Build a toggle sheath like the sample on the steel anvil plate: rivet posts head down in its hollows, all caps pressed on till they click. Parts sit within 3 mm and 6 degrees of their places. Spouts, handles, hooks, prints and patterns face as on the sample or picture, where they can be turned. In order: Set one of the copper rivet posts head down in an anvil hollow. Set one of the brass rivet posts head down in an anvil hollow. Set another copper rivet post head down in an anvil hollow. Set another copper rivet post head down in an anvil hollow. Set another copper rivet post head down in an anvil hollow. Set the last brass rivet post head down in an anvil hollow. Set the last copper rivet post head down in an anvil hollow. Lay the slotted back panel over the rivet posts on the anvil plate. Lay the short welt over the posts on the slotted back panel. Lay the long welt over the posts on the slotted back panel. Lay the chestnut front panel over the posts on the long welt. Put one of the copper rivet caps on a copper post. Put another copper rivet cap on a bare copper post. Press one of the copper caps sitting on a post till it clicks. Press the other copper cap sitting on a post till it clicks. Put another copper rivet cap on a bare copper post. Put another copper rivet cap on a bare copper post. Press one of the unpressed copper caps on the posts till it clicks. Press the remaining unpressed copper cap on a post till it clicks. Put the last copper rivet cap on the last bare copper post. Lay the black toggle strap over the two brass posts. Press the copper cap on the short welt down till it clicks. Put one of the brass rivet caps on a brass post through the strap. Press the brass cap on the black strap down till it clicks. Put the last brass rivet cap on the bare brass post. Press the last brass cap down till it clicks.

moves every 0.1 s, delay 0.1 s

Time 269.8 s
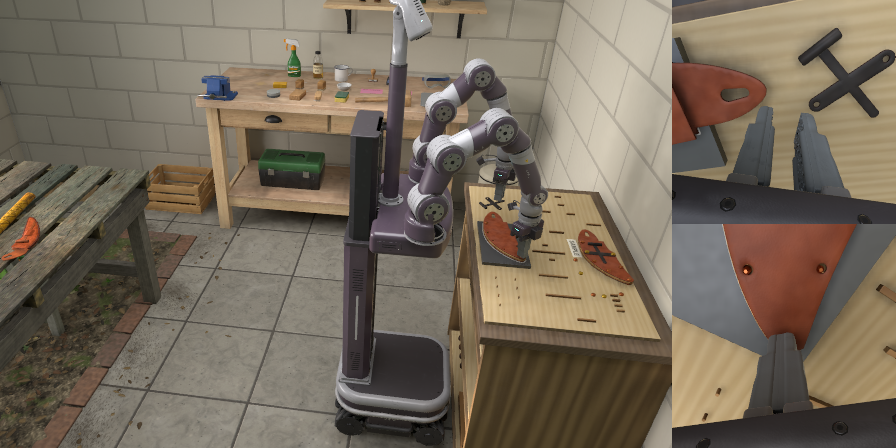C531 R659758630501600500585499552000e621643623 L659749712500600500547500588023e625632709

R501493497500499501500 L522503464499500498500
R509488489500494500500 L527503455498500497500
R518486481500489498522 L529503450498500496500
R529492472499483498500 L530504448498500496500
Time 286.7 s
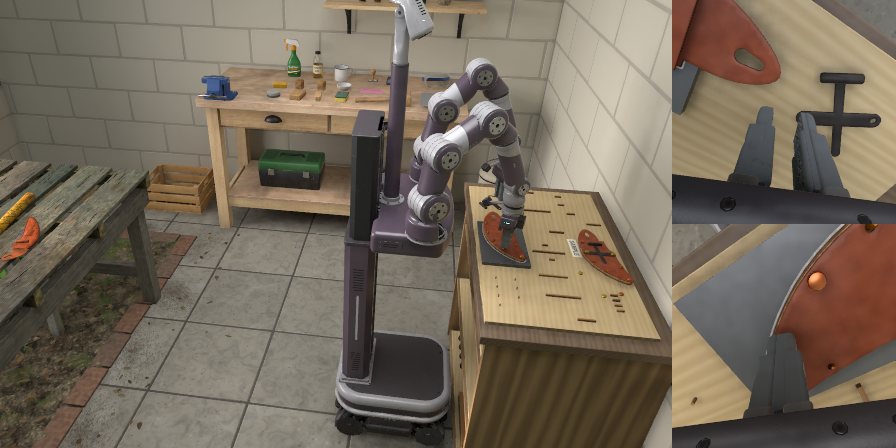C531 R648757641500600500548500588000e614640629 L660749712500600500479500598020e625631710

R498500500
R498501500
R499504500
R500506499
R499508499
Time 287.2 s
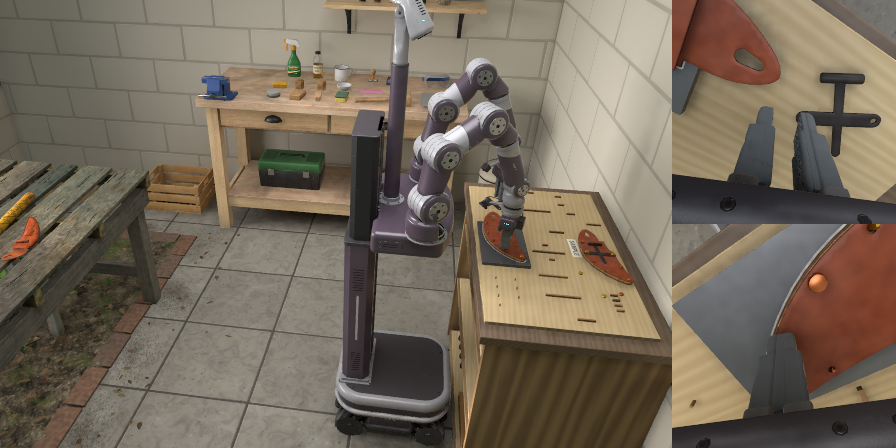C531 R648758641500600500548500588000e614640629 L660749712500600500479500598020e625631710

R499511499
R499513499
R499514499 L501500499
hold
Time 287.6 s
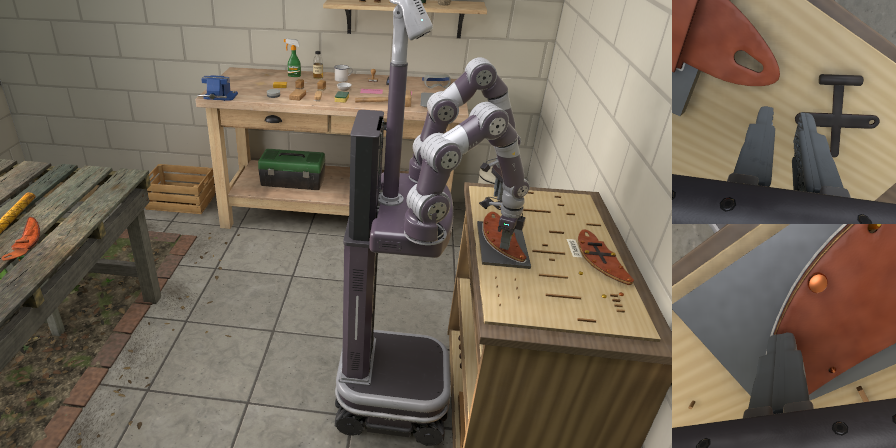C531 R647758641501600500548499588000e615641629 L659749712500600500479500598020e626631710

hold
R499512499 L500503506500497500500
R499509499 L497507514500493500500
R499502499 L494513525500488500500
R501495498 L491516531500485500500
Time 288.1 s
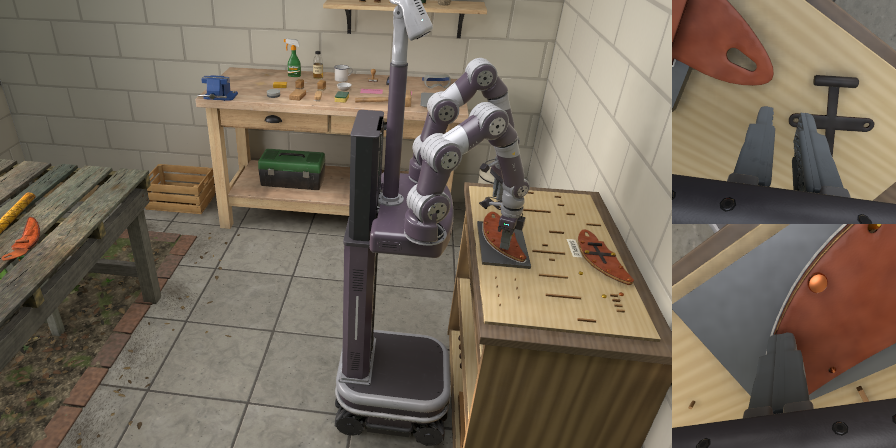C531 R647758641500600500548499588000e615641629 L659750715500600500475500597020e626632711

R507488494500499499500 L492514528501486500500
R516485488499499498522 L493509519501490500500
R527489479499498497500 L495503509
R538496473498497496500 L498500503
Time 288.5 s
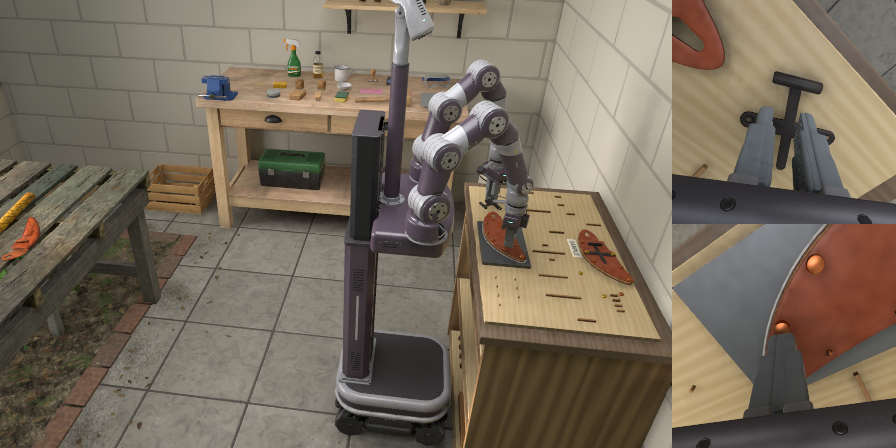C531 R650755640501600500547499588000e614639627 L656756726500600500458500591020e629635719

R546500468498497495500
R549502466498497495500
R549502466497497495500 L499500499500499500500
R549502465497497494500
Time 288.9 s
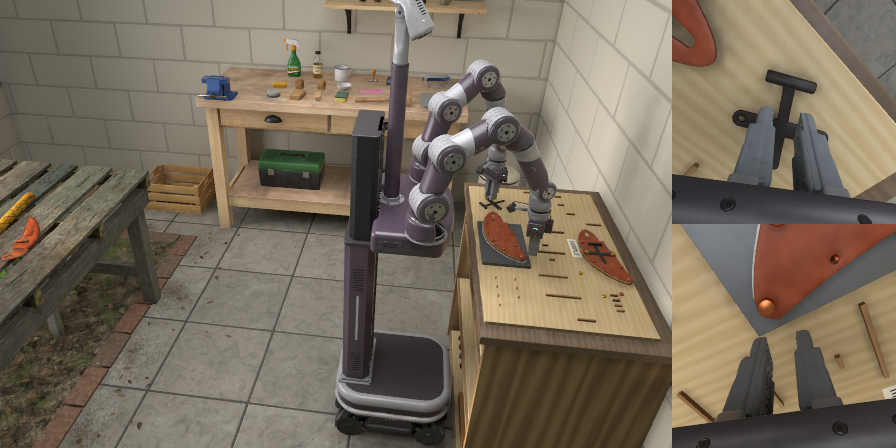C531 R667754628506600499544499590022e622643621 L655757727500600500456500590020e629635719

R549502466497497494500
R549503466497497494500 L499499500
R549502465497497494500
R549502465497497494500
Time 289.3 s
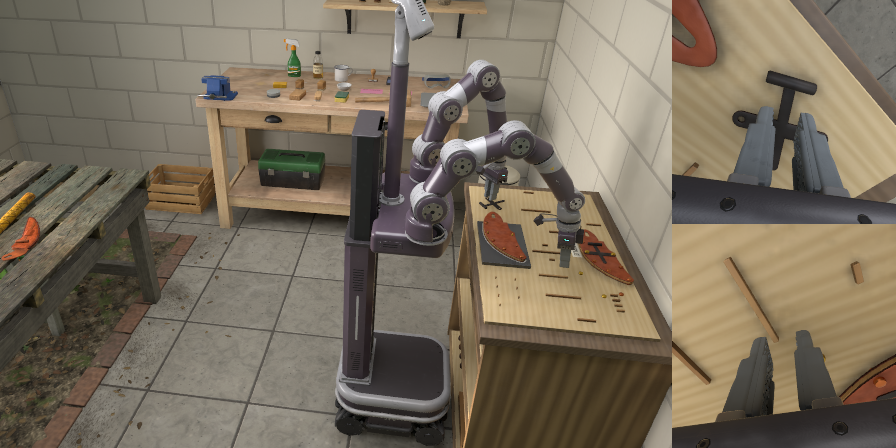C531 R688755614512599496539499592022e632650615 L655757727500600500456500590020e629636719

R550502466497497494500
R549502467497497494500
R545501469498497494500
R539501473498497495500
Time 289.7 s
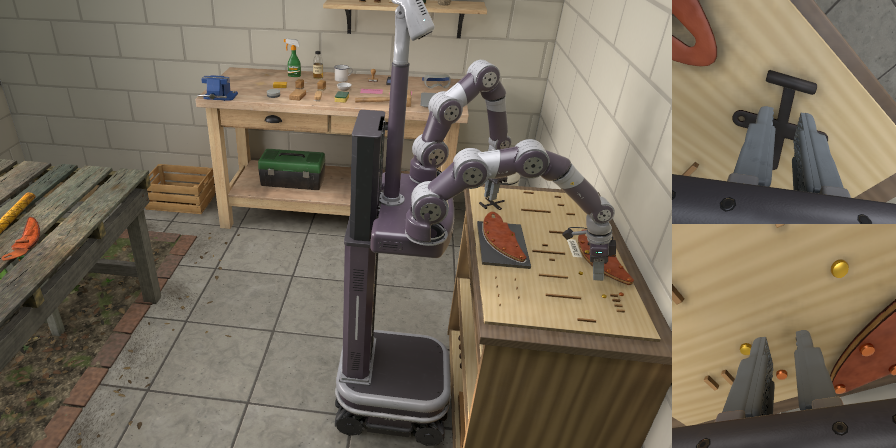C531 R709757600520598493535499594022e642662608 L655757727500600500456500590020e629635719

R528501480498498496500
R517500488498499497500
R507499495
R502499499
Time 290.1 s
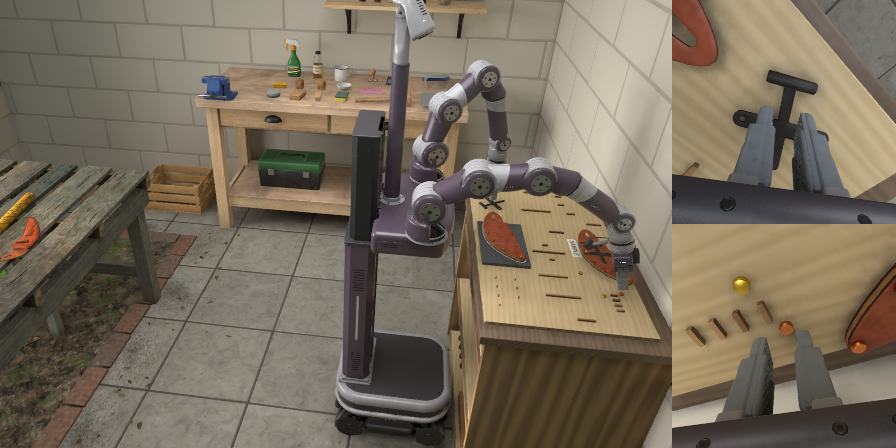C531 R725758589525596492532500595022e648672604 L655757727500600500456500590020e629635719

hold
hold
R500502500 L499502500
R501506500 L498506500
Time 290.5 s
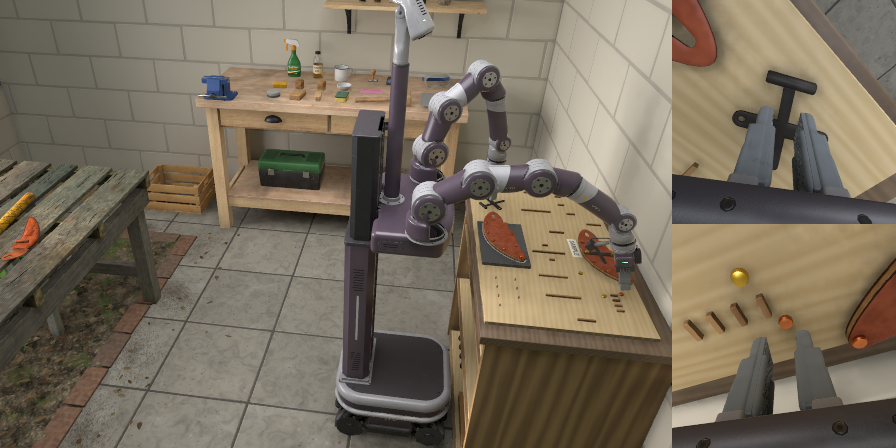C531 R725758589526596491532500595022e648673604 L655757727500600500456500590020e629635719

R503511500 L498511500
R504514501 L497515499
R504513500 L497514499
R503510500 L498511500
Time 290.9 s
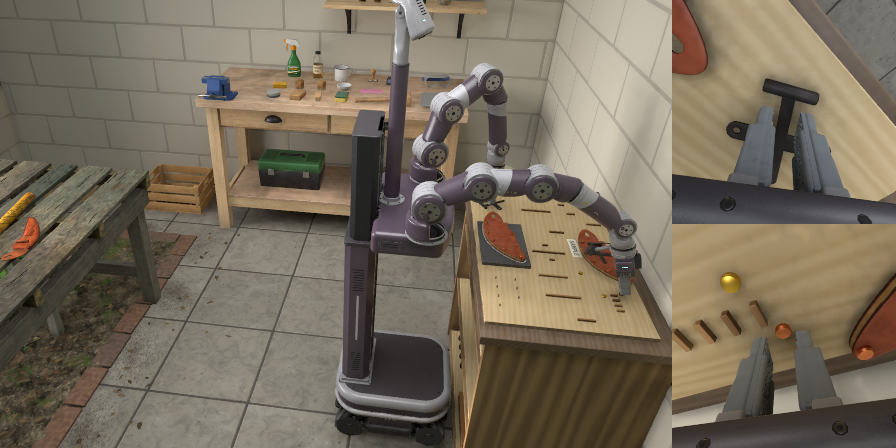C531 R727763589526596491532500595022e650677604 L655762727500600500456500590020e633639720

R501506499 L498506500
R500503500 L499502500
L499501500
L499500500
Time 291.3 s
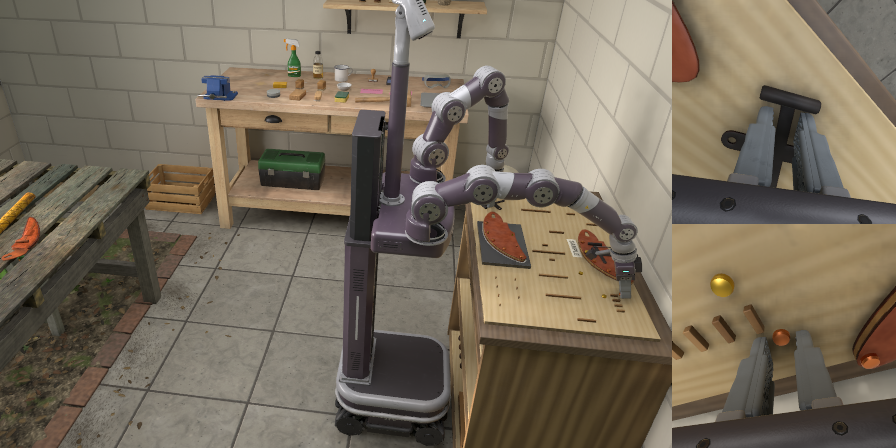C531 R728766589526596491532500595022e651680604 L654765727500600500456500590020e635641721

hold
hold
R499500500501500500478 L499499500500501499480
hold
L499499500500500500500
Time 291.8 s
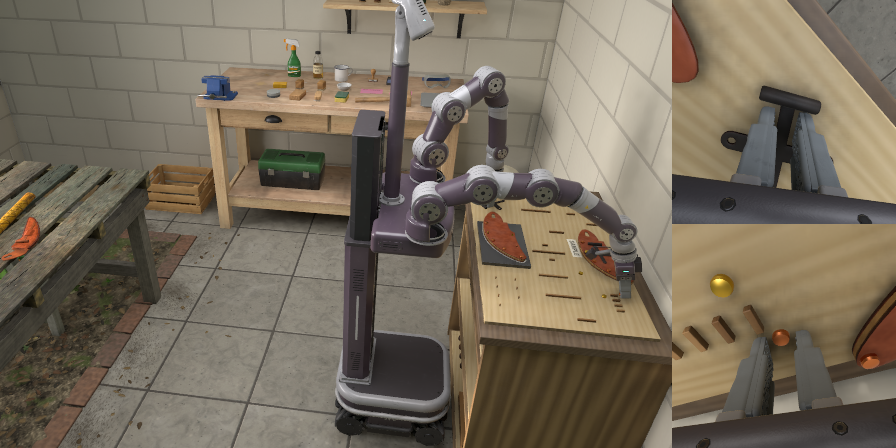C531 R728766589526596492532500595022e651680604 L654765727500600500456500590010e635641721

R499500500
R499498500
R499494500
R499485500500500499500
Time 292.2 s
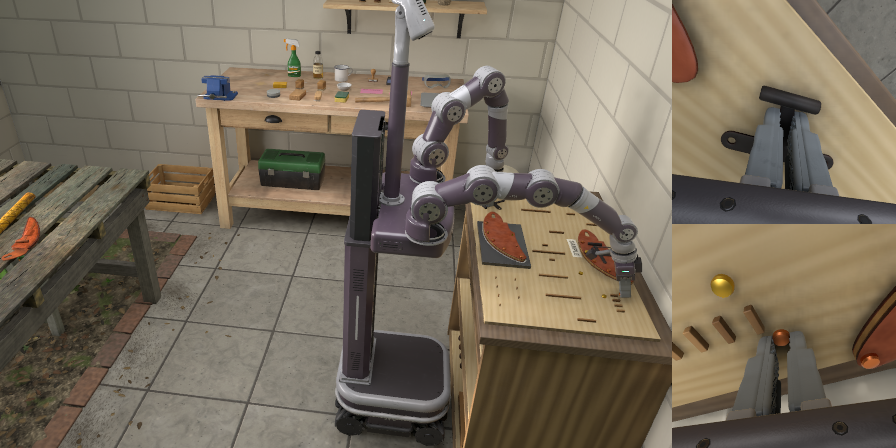C531 R728766589526596492532500595013e651680603 L654765727500600500456500590010e635641721

R498477500
R493474504
R485476511
R475482521
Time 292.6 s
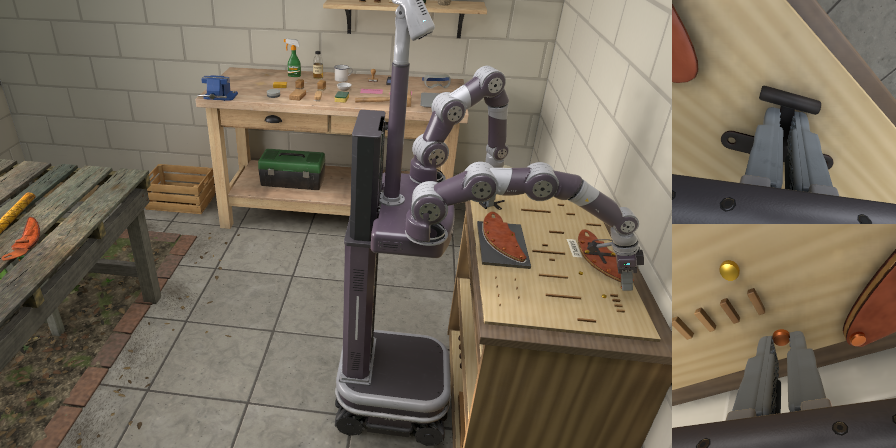C531 R727758590527596492532499595013e649674604 L654765727500600500456500590010e635641721

R463490530
R456496536
R452499539
R451500540
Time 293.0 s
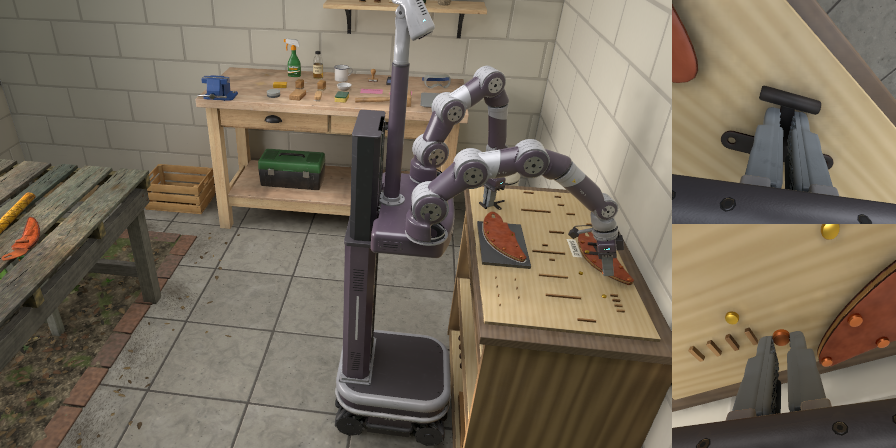C531 R713753601527596491532499595013e640658610 L654765727500600500456500590010e635641721

R451500540
R451500541
R451501541
R451501541
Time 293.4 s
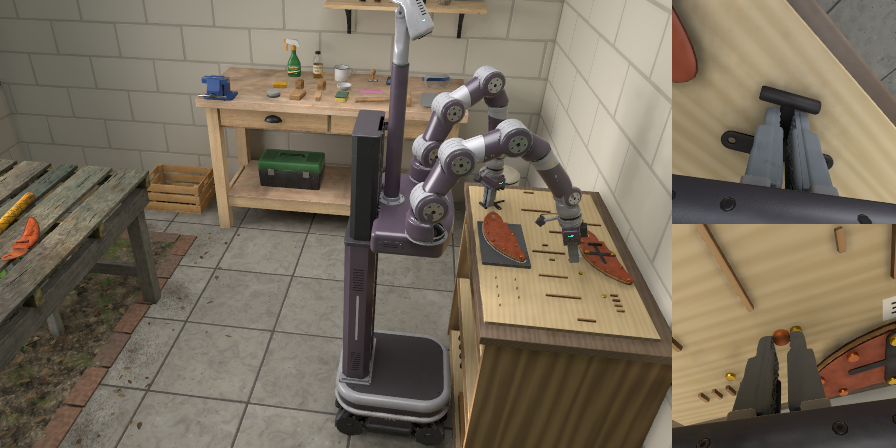C531 R696753616527596491532500595013e628648619 L654765727500600500456500590010e635641721

R450501541
R452501539
R456500537
R464500529
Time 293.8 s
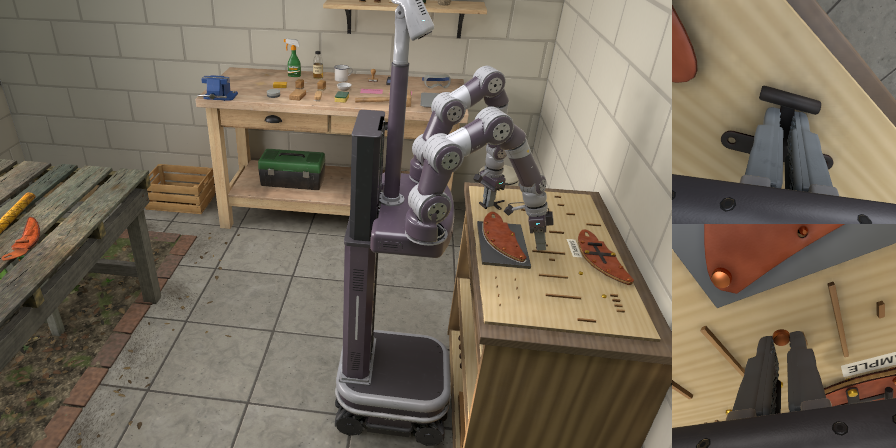C531 R673753635527596491532500595013e616643628 L654765727500600500456500590010e635641721

R475500520
R486501511
hold
hold
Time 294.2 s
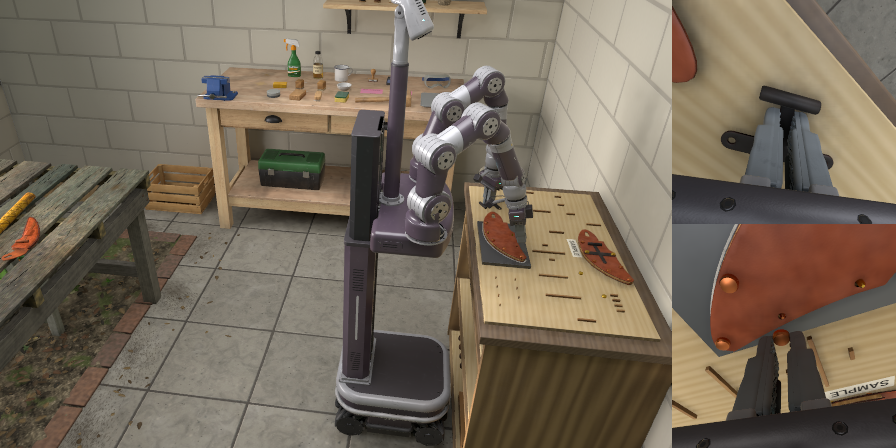C531 R662753645527596491532500595013e609642631 L654765727500600500456500590010e635641721

R499499499
hold
R499500500
R500503500
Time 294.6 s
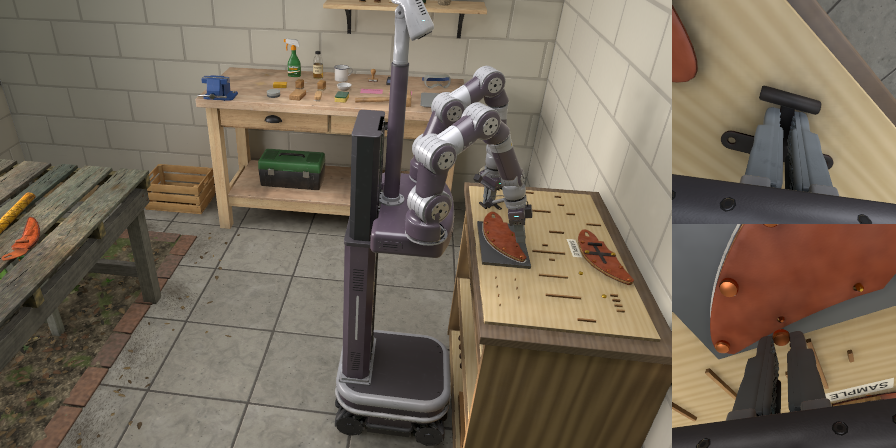C531 R662753645526596492532500595013e609642631 L654765727500600500456500590010e635641721

R500507500
R500510499
R499510499
R499508500
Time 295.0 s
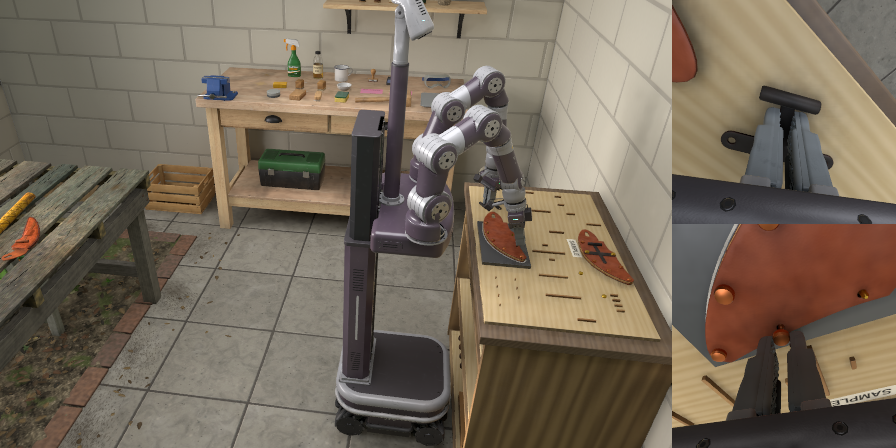C531 R662757645526596491532500595013e611644632 L654765727500600500456500590010e635641721

R499505500
R499503499
R499501499
hold
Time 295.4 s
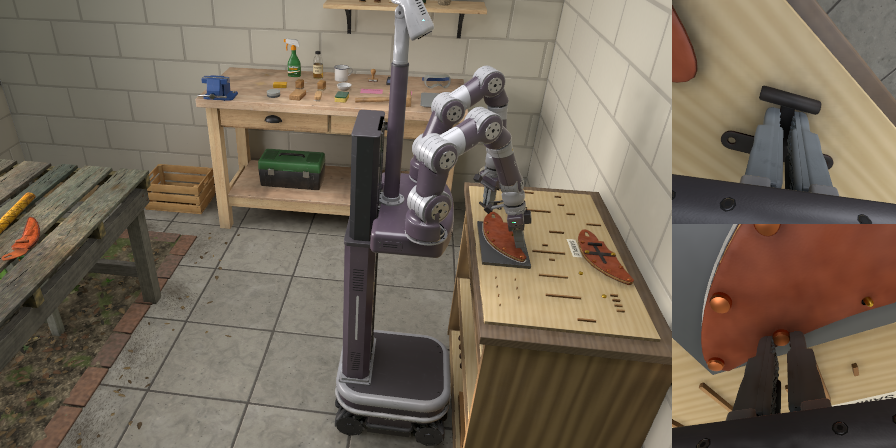C531 R662759645526596492532500595013e612646633 L654765727500600500456500590010e635641721

hold
hold
R499501499500500500510
R499501499500500500507
hold
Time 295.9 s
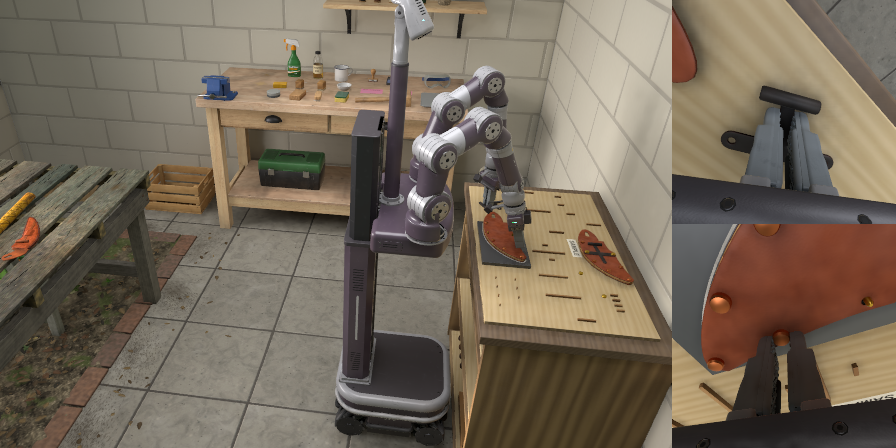C531 R662759645526596492532500595023e612646633 L654765727500600500456500590010e635641721

hold
R499499499500500501500
R499497500501500502500
R497496500502500507500
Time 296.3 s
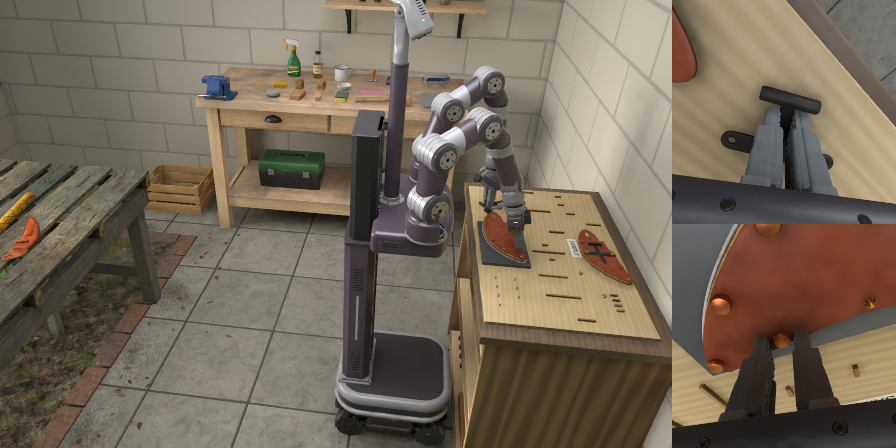C531 R662759645526596491532500595020e612646633 L654765727500600500456500590010e635641721

R494495500504500514500
R493496501506500517500
R494498502506500515500
R496499502504500510480
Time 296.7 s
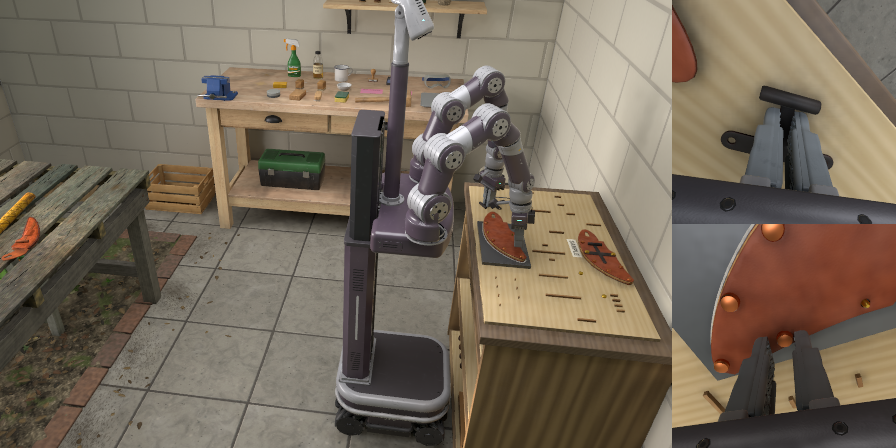C531 R660757645509600496532500595020e618643632 L654765727500600500456500590010e635641721

hold
hold
R499499499
hold
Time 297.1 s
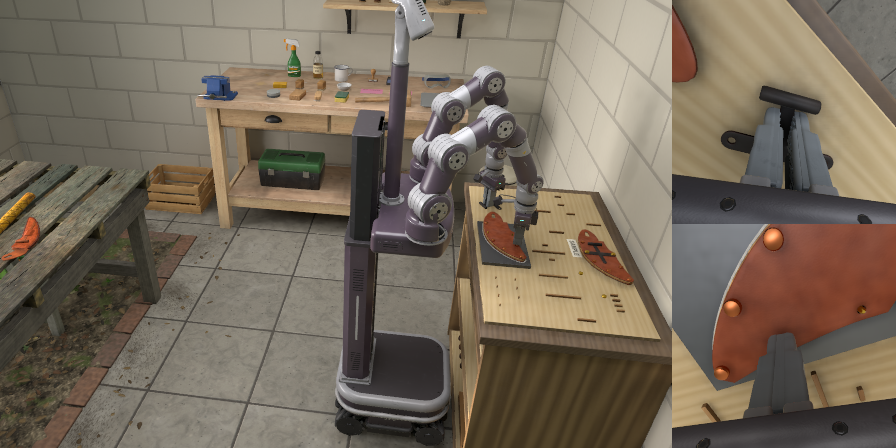C531 R659757646500600500532500595000e620644631 L654765727500600500456500590010e635641721

R499501499
R499503500
R499506500
R499508499
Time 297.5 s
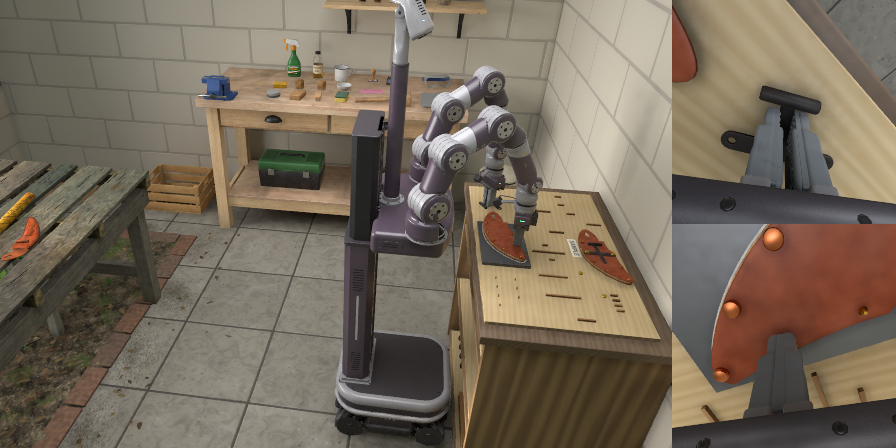C531 R659758646500600500532500595000e621644632 L654765727500600500456500590010e635641721

R499511499
R499512499 L500500499
R499513499
R499514499
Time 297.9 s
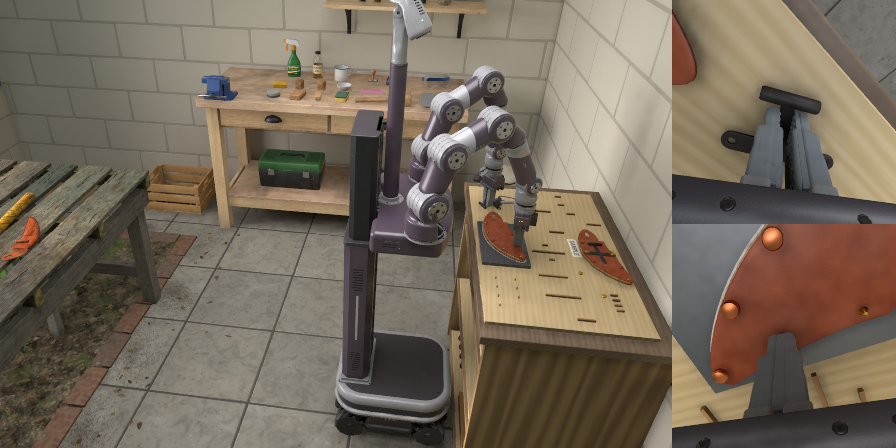C531 R659758646501600500532500595000e621644632 L654765727500600500456500590010e636641721

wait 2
R499512499 L501496500
R499509499 L501491500
R499502499 L501483499
R500495498501499501500 L501477498500501500500
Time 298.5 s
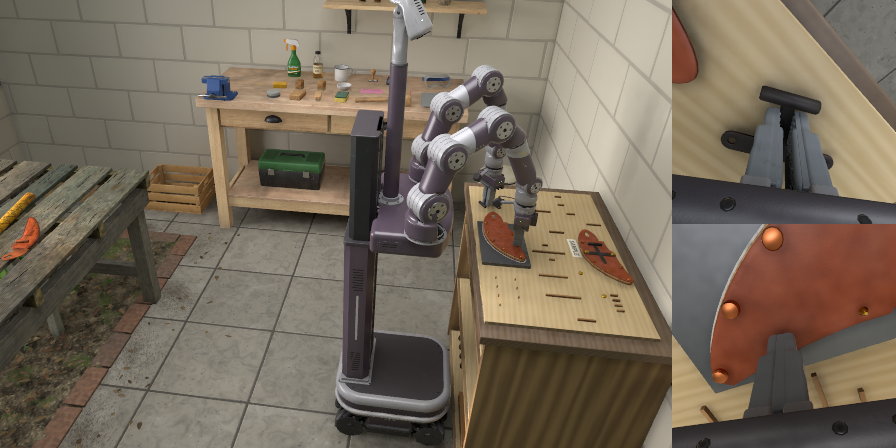C531 R659758646501600500532500595000e621644632 L654763727500600500456500590010e634640721

R507488493501496500500 L500475494500506500500
R515485488500492499522 L498477489500512500500
R527491480500487498500 L497485481500520500500
R538498474500483497500 L497492473500527500500
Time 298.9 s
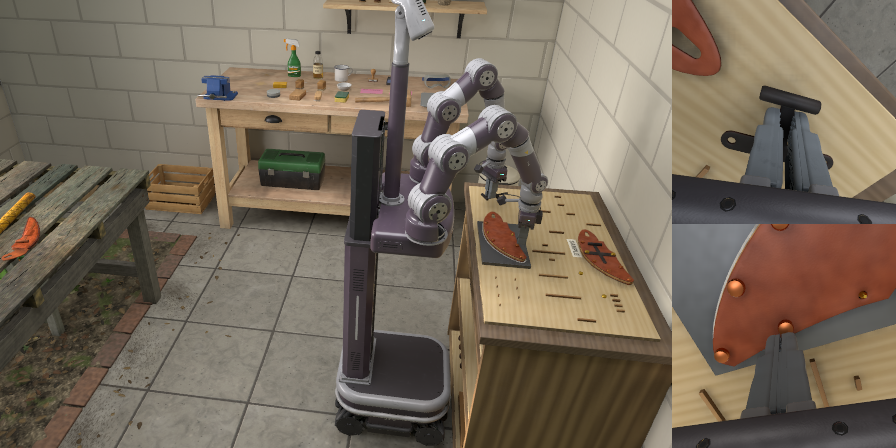C531 R663755644500600501526499596015e621643629 L654754725501600500464500593010e626633717

R545503469500481496500 L498497469500533501500
R547504467500479496500 L497499467500535501500
R548505466500478496500 L497500466500536500500
R548504467499479496500 L496500466499536500500
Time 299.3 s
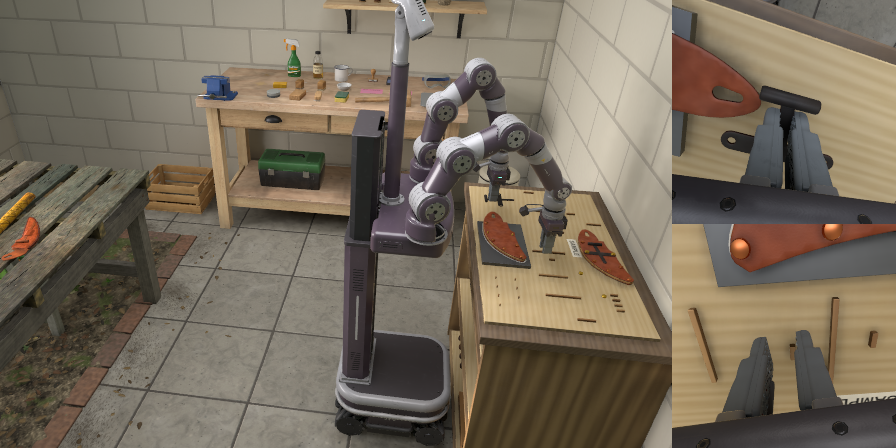C531 R679755633504600502503498600022e630648623 L654752715500600501502499600010e624632710

R544504469499480495500 L496500466499536500500
R538504473499482496500 L496500466499537500500
R527503481499488497500 L496500466499537500500
R517501488499493497500 L496500467499536500500
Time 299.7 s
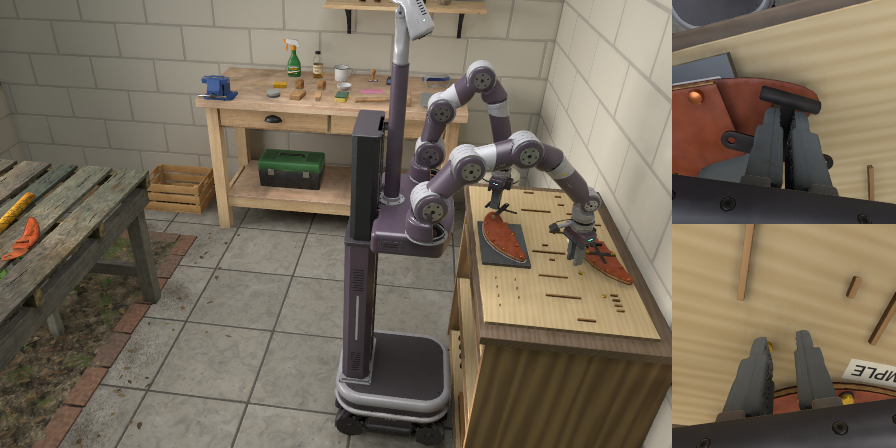C531 R698757620508600504473498596022e640658616 L653752700500600501553499585010e623632702

R508500495 L497500467499536500500
R502499498500499499500 L497500467500536500500
L496500467500535500500
L497501469499533500500
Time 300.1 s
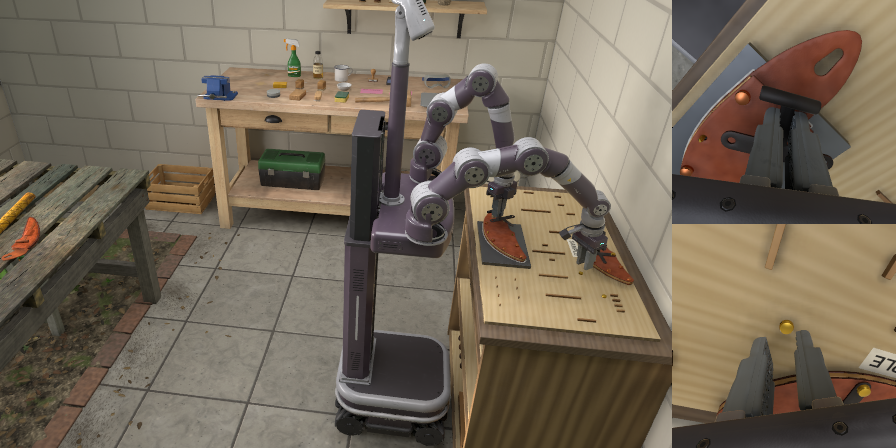C531 R705758616509599504464499593022e642661614 L652752685501600501592499540010e623632695

L497504474499528501500
L498506481499521500500
L499507490499512500500
L499505496
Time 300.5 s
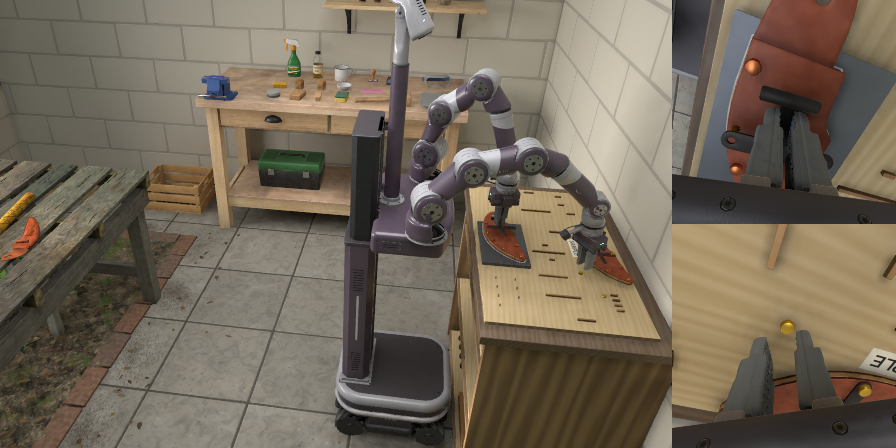C531 R705758616510599504464499593022e642661614 L651754674500600501600500500010e623634688

L499503499500501500500
hold
hold
hold
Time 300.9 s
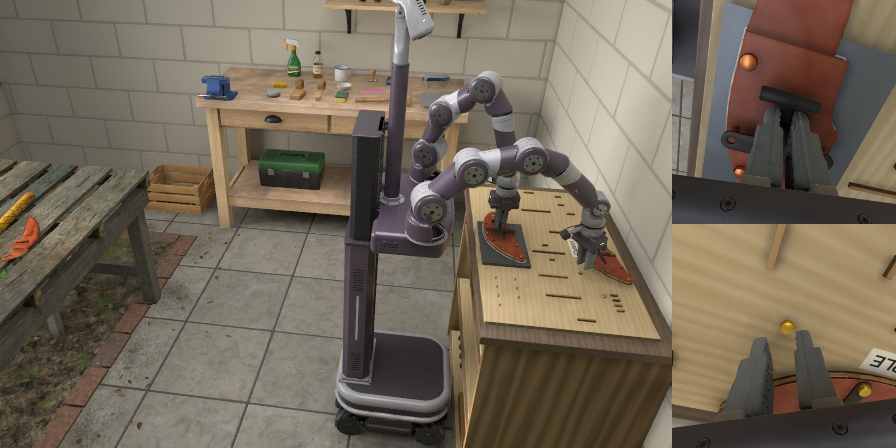C531 R705758616510599504464499593022e642661614 L651755673500600500600500496010e624635687

hold
hold
hold
L499499501
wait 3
R500502502 L499501500
R501505503 L499502500
R501510504499500500500 L499503501
R502513504 L499504501499500500500
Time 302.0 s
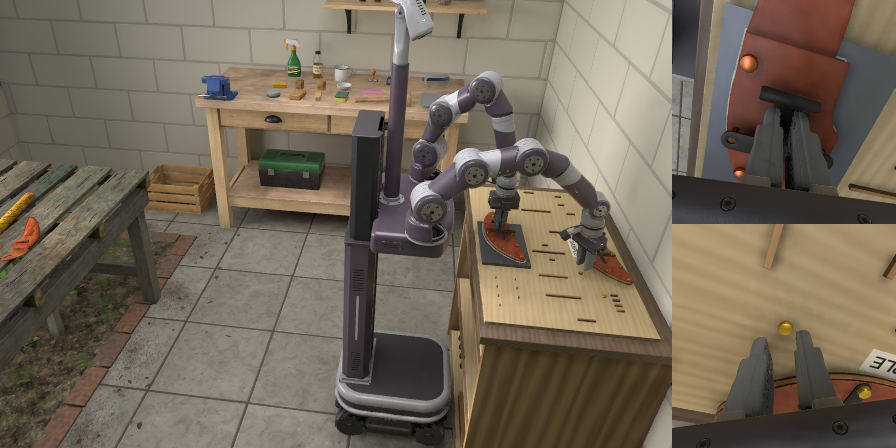C531 R705759616510599504464499593022e643662614 L651756673500600500600500496010e625636687

R501514503 L499505501
R500512501 L499505500
R500508500 L499504500
R500504500 L499503500
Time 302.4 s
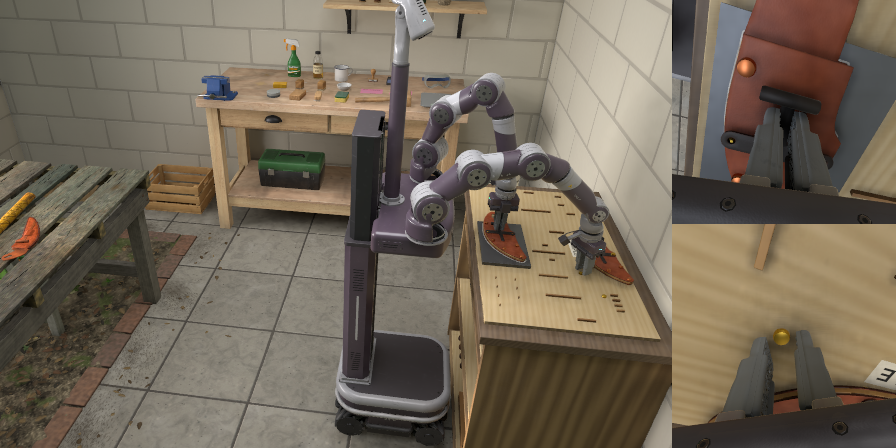C531 R706765617509600504464500593022e645666615 L651758673500600499600500496010e626637686

hold
hold
R499500500500500500478 L499500501500500500511
hold
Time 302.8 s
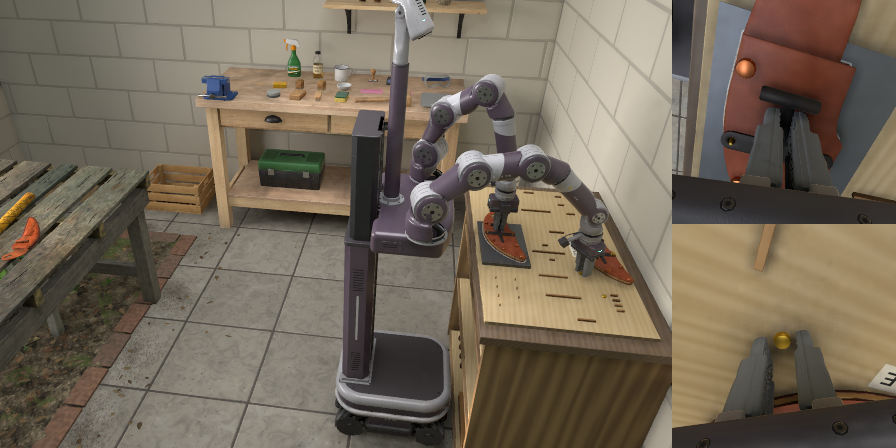C531 R706766617510599504464500593022e645667615 L651759673500600500600500496010e627637686

L499499500
hold
R499499500
R499496500 L499496500
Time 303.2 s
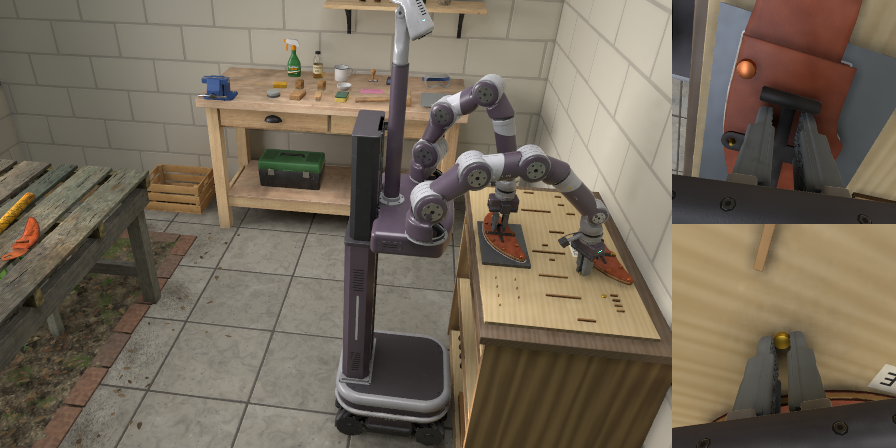C531 R706766617509599504464500593013e645667615 L651759673500600500600500496021e627637686

R499491500 L500491502
R499482501 L501487508
R497476502 L503484517
R491475507 L506485531
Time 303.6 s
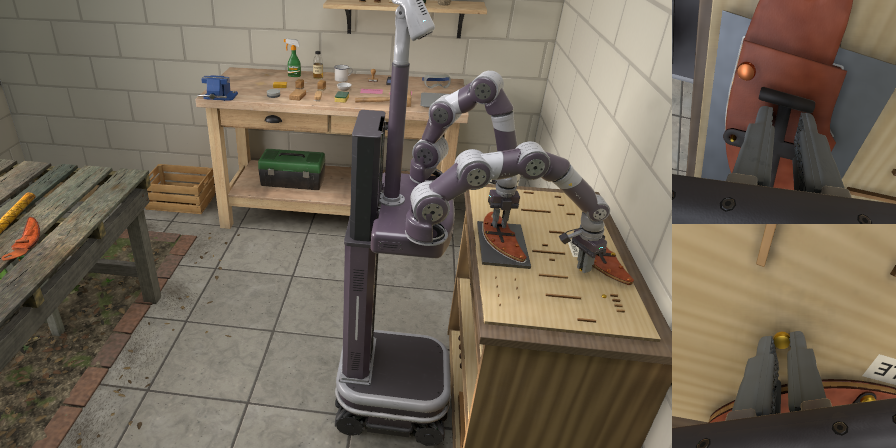C531 R706761617510599504464500593013e644664615 L652755675500600499600500496021e625635688

R482478513 L509489543
R471485522 L511493552
R462492530 L512494556
R455497535 L511495554
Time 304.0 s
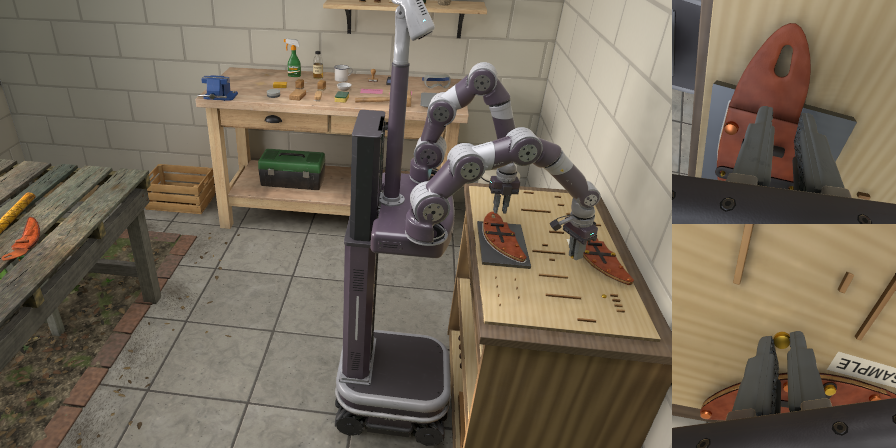C531 R697754624510599503464501593013e637655618 L656751694500600499600500496021e624632699

R452499537 L510496548502500499500
R451500537 L507497535
R450500537 L505498522
R450500537 L502499510
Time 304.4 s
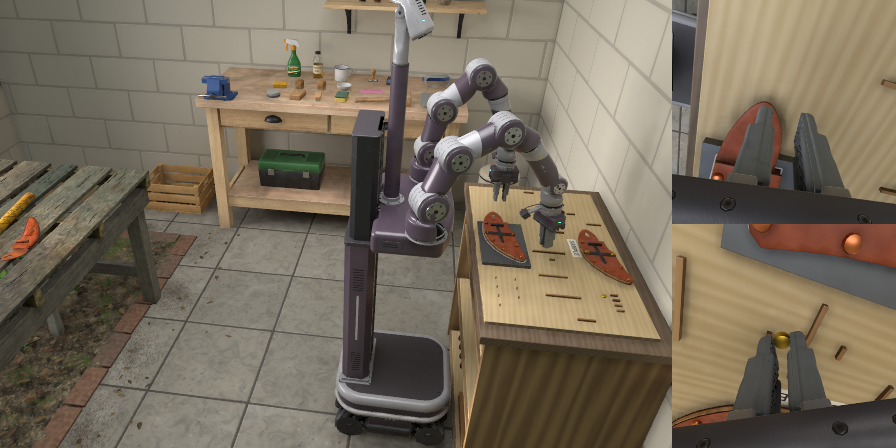C531 R677753640510599503464501593013e626646626 L659749711500600499600500496021e625632709

R451500537 L500499503
R451499537
R451499536
R454500534
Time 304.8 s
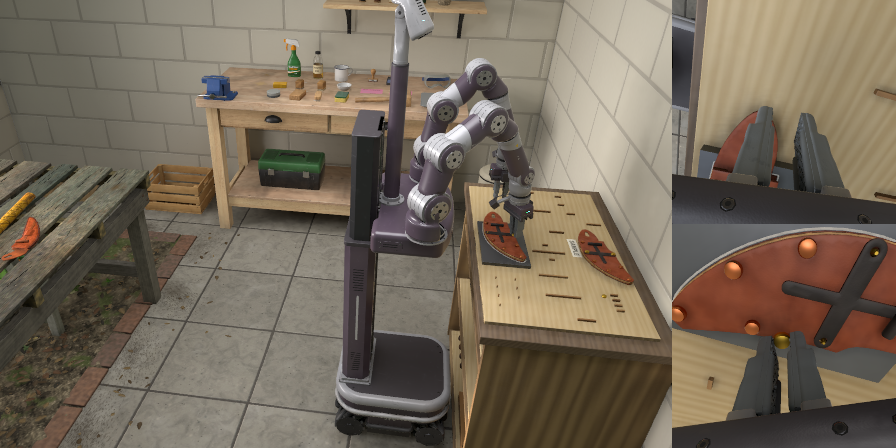C531 R657753655510599503464501593013e615641633 L660749713500600500600500496021e625632710

R459500530
R471500522
R481500514
R491500507
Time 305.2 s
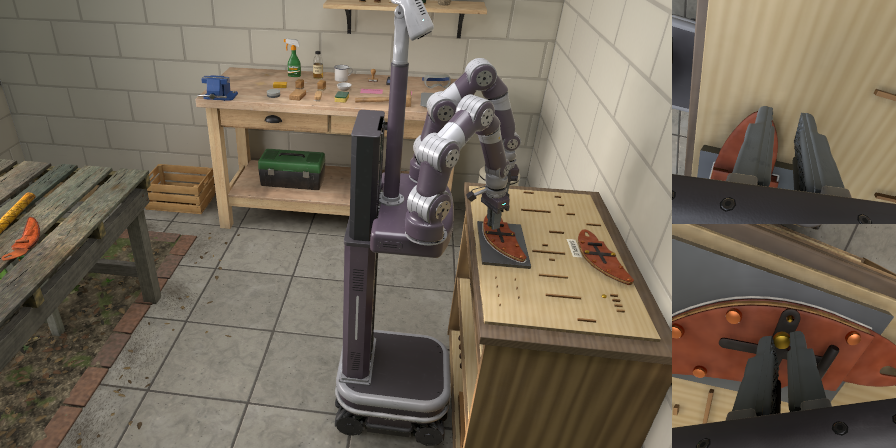C531 R643753665510599503464501593013e606638639 L660749713500600500600500496021e625632710

hold
hold
R499499499
hold
hold
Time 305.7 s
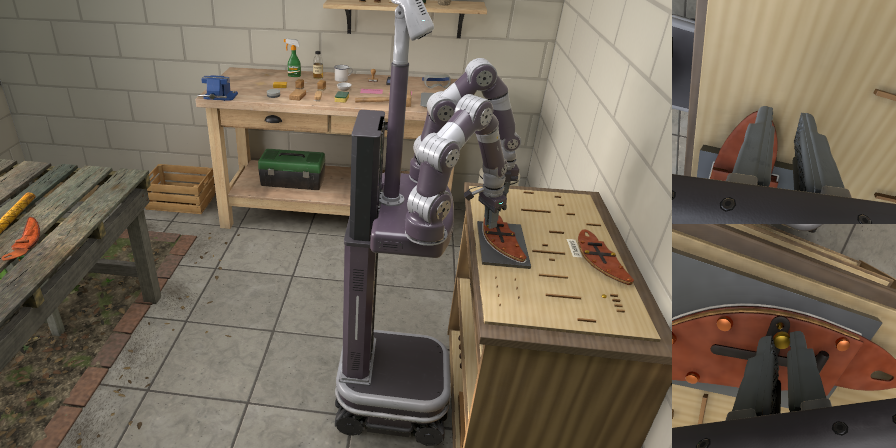C531 R641753667509600503464501593013e605638640 L660749713500600500600500496021e625632710

L499499499
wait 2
R499502499 L499499499
R499505499
R500508499
R501510499
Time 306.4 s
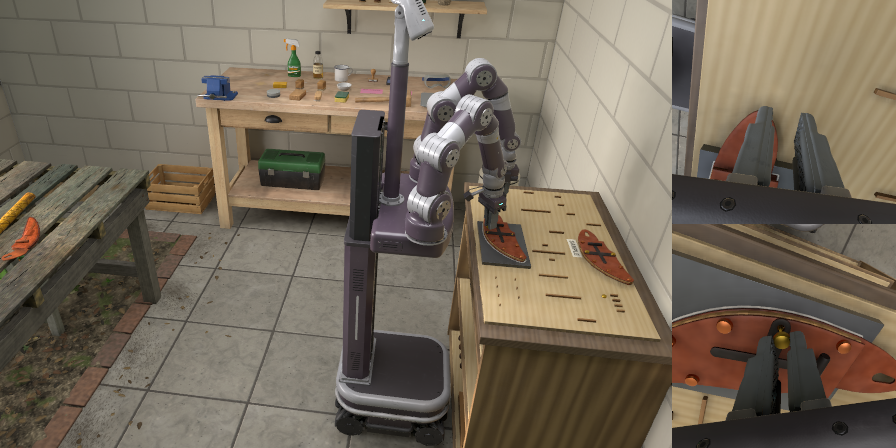C531 R641754667509600503464501593013e606639640 L660749713500600500600500496021e625632710

R500510498
R500507499
R499504499
R499502499
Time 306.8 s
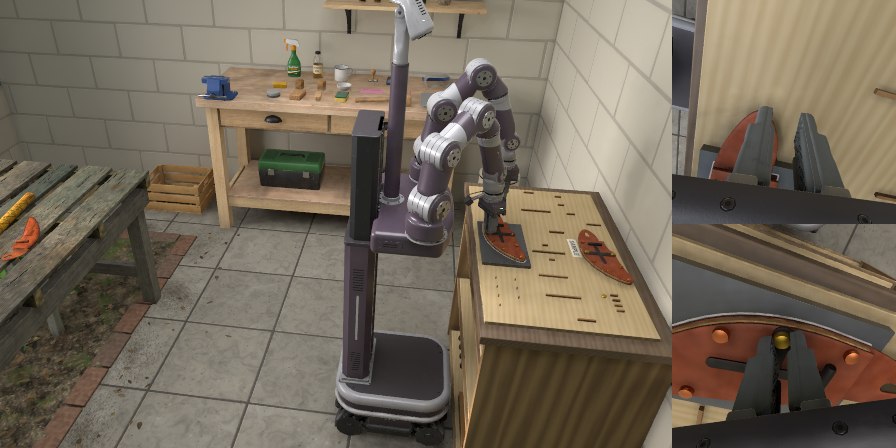C531 R642758667509600503464501593013e608641642 L660749713500600500600500496021e625632710

hold
hold
hold
R499502499500500500510 L500499499
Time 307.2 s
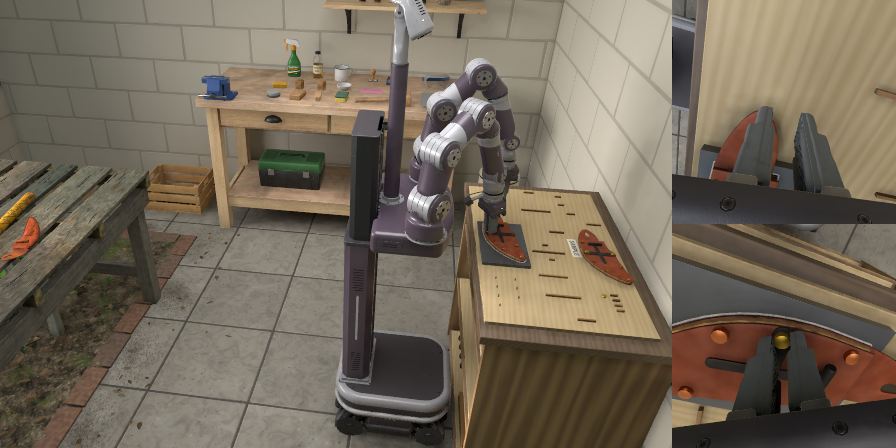C531 R642758667510599503464501593013e608641642 L660749713500600500600500496021e625632710

R499502499500500500507
hold
hold
R499499500
R499497500
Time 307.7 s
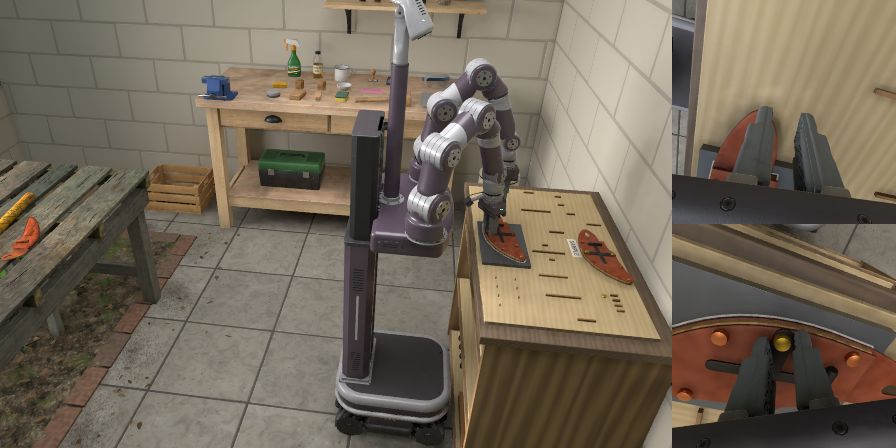C531 R642759667509600503464501593020e609642642 L660749713500600500600500496021e625632710

R498495499500500502500
R496494498499500505500
R495495497498500506500
R495496498498500505500
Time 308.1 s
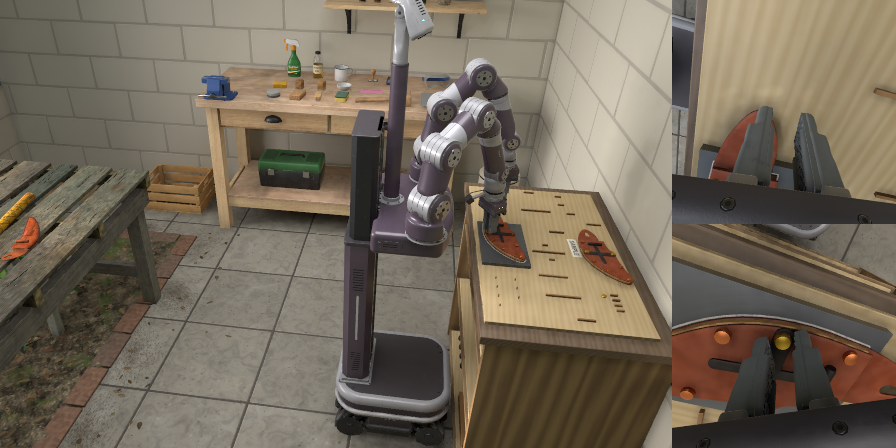C531 R641757666505600502464500593020e609641642 L660749713500600500600500496021e625632710

R495497498499500504500
hold
hold
hold
